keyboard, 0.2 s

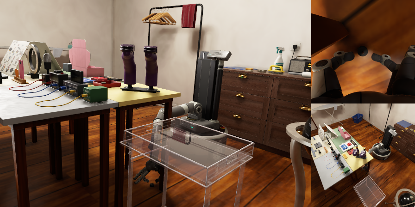R 29 983 1609, -2 100 -8, -98 -3 -18, 45, tips 0 -36 160, 30 123 158, 0 33 160, -30 125 156. Base. Camera 1017, 1 23 97, 100 -6 0

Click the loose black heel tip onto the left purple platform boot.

> f16 s1 x1 thumb 0 1 -1
